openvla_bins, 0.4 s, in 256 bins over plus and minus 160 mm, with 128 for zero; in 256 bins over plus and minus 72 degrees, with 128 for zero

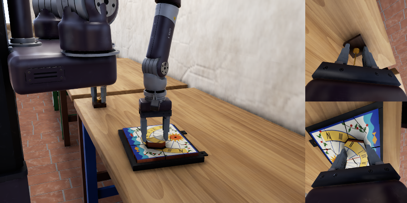R 7 111 920, 0 96 29, -98 5 -17, 59. L -259 -11 1397, -1 96 29, -93 -11 34, 40. Base. Camera 431, 1 -96 -29

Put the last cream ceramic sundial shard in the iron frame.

129 135 130 128 128 128 125 128 128 128 128 128 128 109 128 128 128
